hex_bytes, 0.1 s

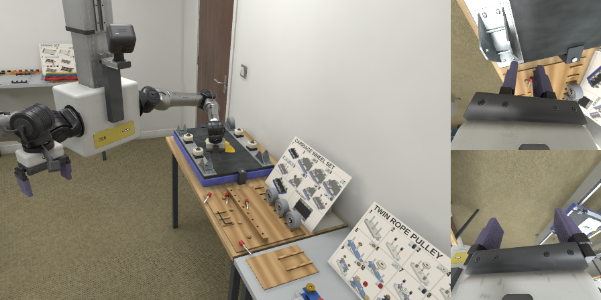R -443 493 703, 0 100 0, -58 0 -82, 94. L 6 783 1415, 8 99 10, 100 -8 2, 30. Base. Camera 932, 3 46 89, 100 -7 0

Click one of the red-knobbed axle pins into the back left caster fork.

8008008008008008000006C17E686F81F7FF8F7AE8800800800
